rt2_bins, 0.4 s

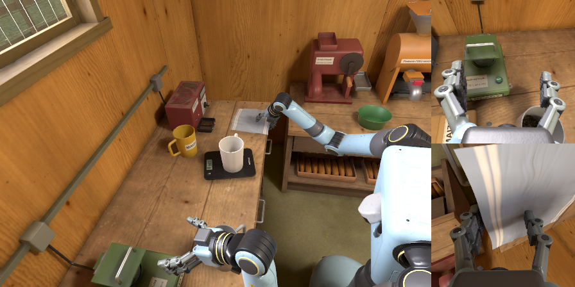R 601 -506 856, 43 -33 -84, 90 15 40, 65. L 600 324 1100, 89 0 -46, 0 -100 1, 104. Camera 329 547 1704, 36 -65 -67, -91 -40 -10

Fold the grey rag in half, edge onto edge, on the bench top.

0 125 128 128 130 115 128 110 128 128 128 128 128 128 0
